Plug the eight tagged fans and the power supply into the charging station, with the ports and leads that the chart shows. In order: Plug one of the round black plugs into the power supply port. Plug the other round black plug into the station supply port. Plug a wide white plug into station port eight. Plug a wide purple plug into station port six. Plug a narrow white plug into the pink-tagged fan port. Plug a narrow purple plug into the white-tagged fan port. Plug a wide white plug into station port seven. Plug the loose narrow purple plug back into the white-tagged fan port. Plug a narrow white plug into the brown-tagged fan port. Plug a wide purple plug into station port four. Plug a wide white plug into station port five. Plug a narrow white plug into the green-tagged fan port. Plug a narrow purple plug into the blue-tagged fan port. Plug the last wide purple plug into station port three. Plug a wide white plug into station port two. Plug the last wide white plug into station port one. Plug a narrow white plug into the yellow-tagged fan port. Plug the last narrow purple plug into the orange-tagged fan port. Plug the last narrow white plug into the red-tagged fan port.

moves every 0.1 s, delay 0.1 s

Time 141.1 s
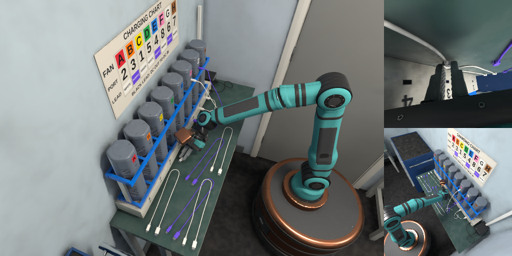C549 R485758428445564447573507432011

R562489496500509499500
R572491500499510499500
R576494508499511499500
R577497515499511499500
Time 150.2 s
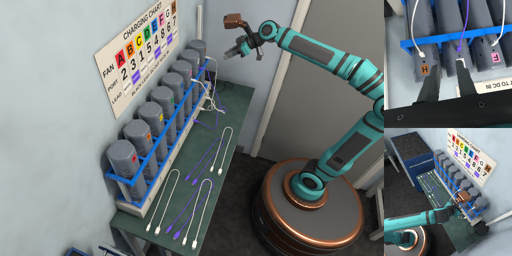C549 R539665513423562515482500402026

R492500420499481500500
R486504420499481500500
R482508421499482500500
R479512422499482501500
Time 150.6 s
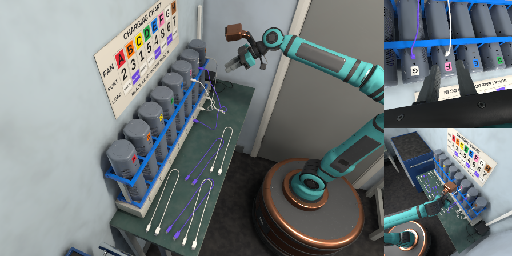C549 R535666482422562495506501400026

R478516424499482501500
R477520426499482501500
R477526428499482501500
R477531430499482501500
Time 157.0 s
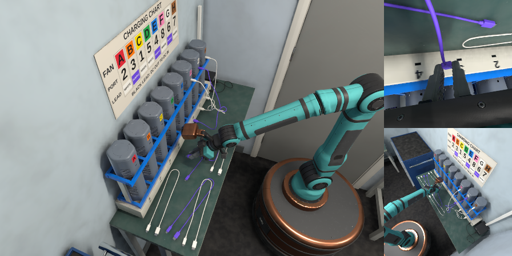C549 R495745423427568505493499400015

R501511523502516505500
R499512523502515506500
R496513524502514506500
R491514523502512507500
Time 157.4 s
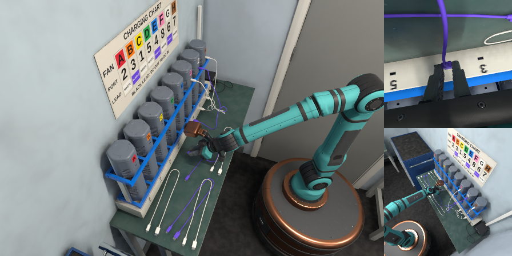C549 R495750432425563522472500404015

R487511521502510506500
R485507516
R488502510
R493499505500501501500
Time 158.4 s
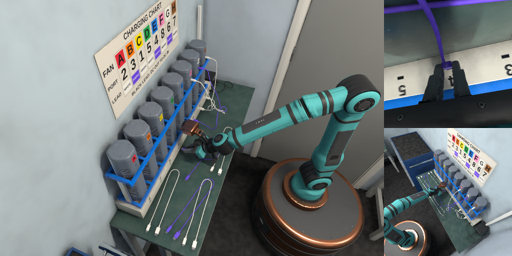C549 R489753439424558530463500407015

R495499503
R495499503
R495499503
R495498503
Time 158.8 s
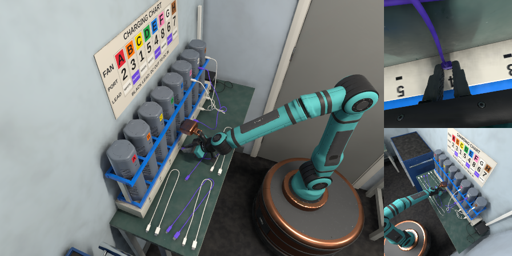C549 R487754440424558530463500407015

R495498502
R495498502
R495498503
R494499503
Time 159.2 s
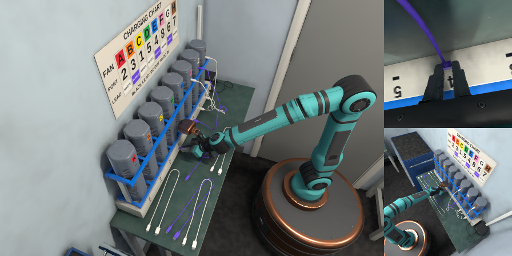C549 R485754440424558530463500407015

R493499504
R492499504501501501500
R492499504
R501499500500500500500
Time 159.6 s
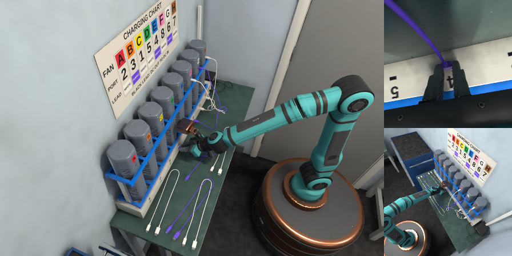C549 R483754441425558530463500407015

hold
hold
R501499501500500501500
hold
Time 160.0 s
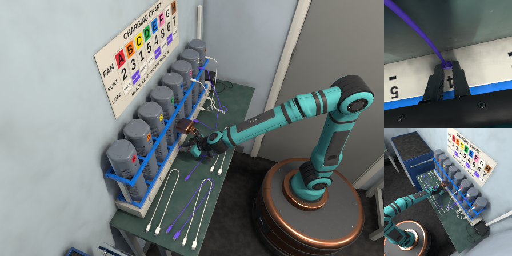C549 R483754441425559530463500407015

hold
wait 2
R502499500
hold
hold
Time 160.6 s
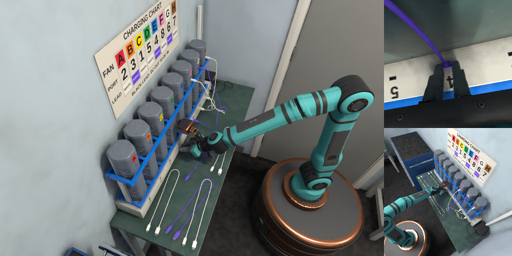C549 R483754441424558530463500407015

hold
R502499500500500500515
R502499500500500500511
hold
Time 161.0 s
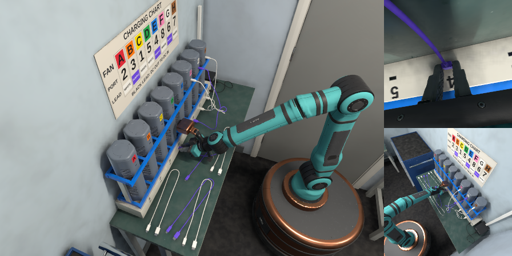C549 R484754441424558530463500407028

hold
R505495499
R511490496500499499500
R518482491500497498500
R523476486499493497500
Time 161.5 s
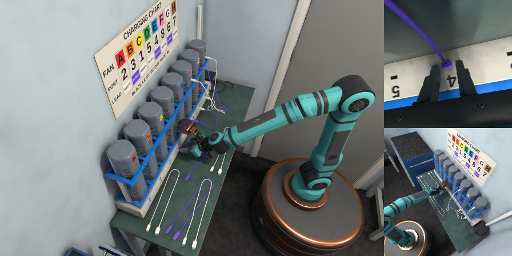C549 R485753440424558530463500407026

R524474483498490495500
R522476483498488495500
R519480484498486495500
R518483484499485495500
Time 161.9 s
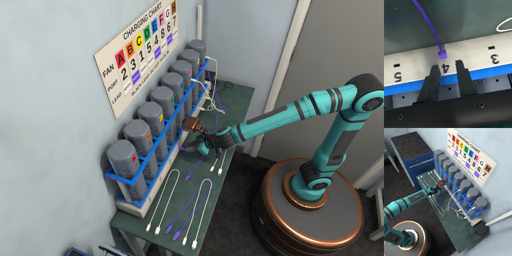C549 R493745435425562522473500404026

R517485485499485495500
R516487486500484496500
R516489487499483497500
R517490487500482497500
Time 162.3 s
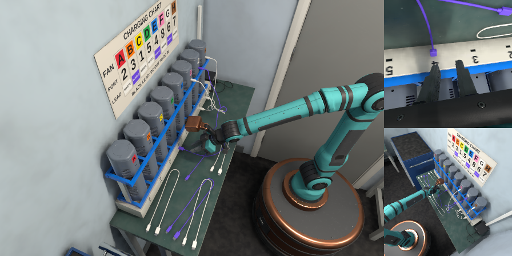C549 R499739429426567506493501400026

R518491487500482498500
R520492486500480498500
R522494486499478499500
R524495486499474499500
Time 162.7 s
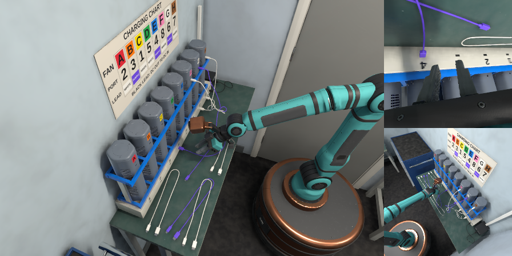C549 R504737425428569492513501401026

R528497486499471500500
R531499487499468501500
R533503488498467502500
R533506490497466503500
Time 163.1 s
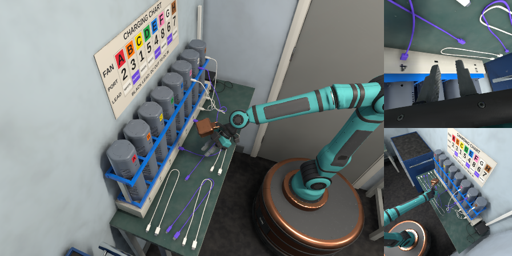C549 R514736420436569468545500411026

R533509491496466504500
R533513493496467504500
R532517495495468503500
R528523495495471502500
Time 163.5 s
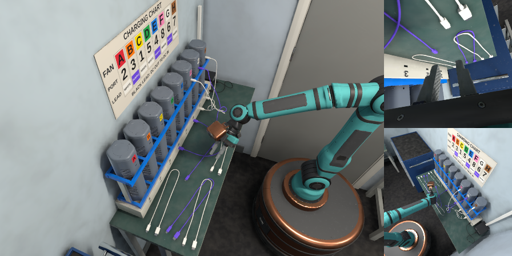C549 R525739417450565442577501436026

R523528495495475501500
R516530494496481501500
R510526495497488500500
R505519496
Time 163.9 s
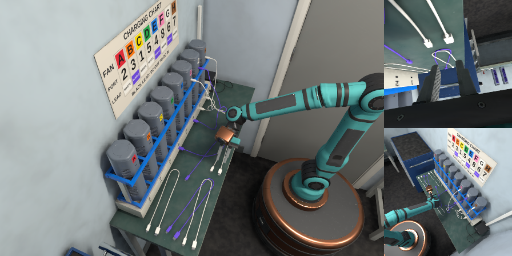C549 R533748415469560426593502462026

hold
R501503499500499499500
R501500500
hold
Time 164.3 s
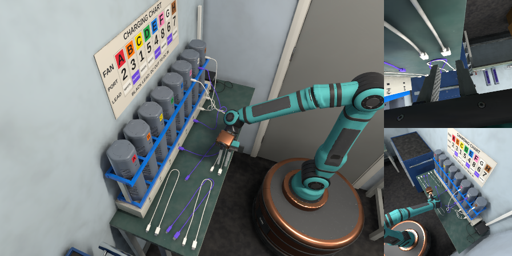C549 R534753414473559424594501467026

hold
R499505496
R497511492
R496515489
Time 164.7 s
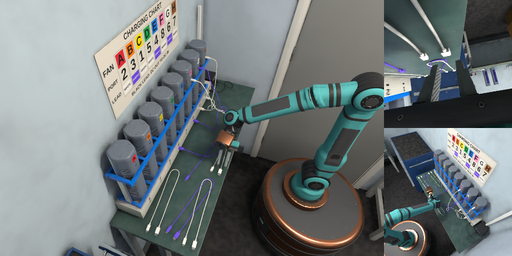C549 R534753414473559424594500467026

R498514490500499500500
R499510492
R499507495
R500503497
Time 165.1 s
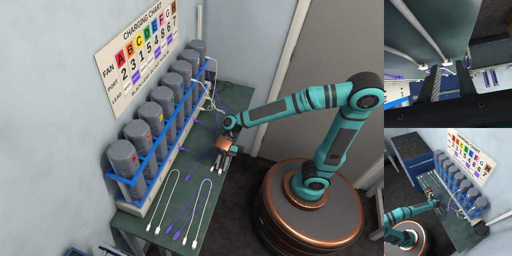C549 R532759410474559424595500468026

hold
hold
R501499500500500500496
hold
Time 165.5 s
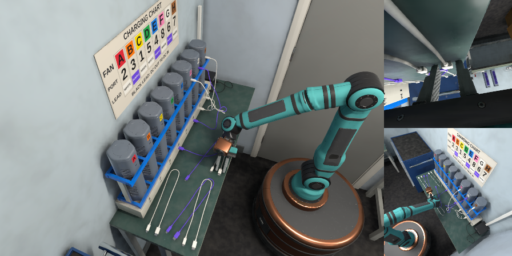C549 R532760409474559424595500468026

R501499500500500500478
hold
hold
hold
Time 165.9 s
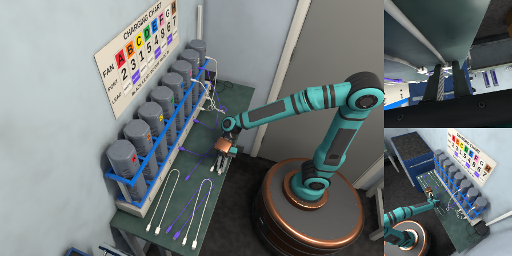C549 R532760409474559424595500468015

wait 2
R500490500500501500500
R499482501500504500500
R495471504502510499500
R492467508503517499500
R487468512504523499500
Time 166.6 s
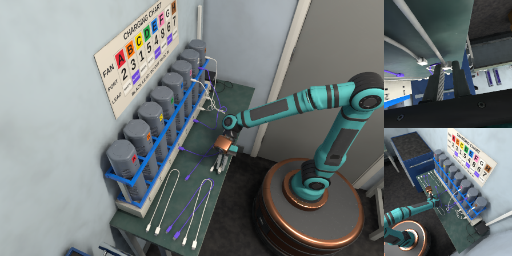C549 R531755410471560425593499464015

R485472515505528498500
R483478518505530498500
R483482520505531497500
R483486523504532498500
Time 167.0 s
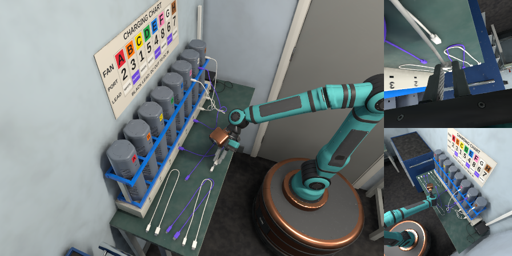C549 R526745415452565440578499437015

R483489524503532497500
R483492526502532498500
R483495529502532498500
R484498531502531499500
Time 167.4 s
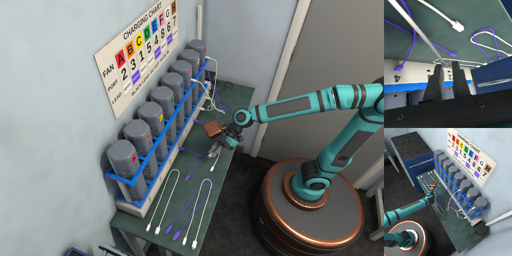C549 R520741423437569464548499413015

R484500532502531500500
R486502532501528501500
R487504531501526502500
R489506530501523502500
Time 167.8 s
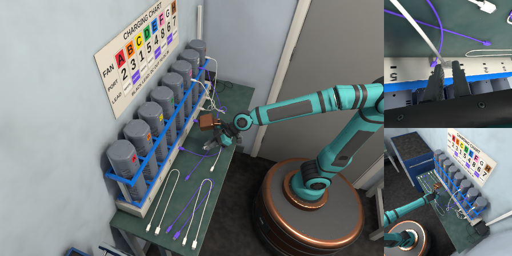C549 R514741434429570490513499401015

R490508529501521503500
R491509529501518504500
R492511528501516504500
R492512527501514504500
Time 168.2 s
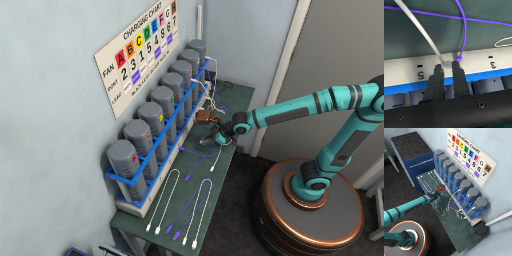C549 R510744444427567509487500401015

R492512525501512504500
R491511524501511505500
R490511522502509505500
R489510521502508505500
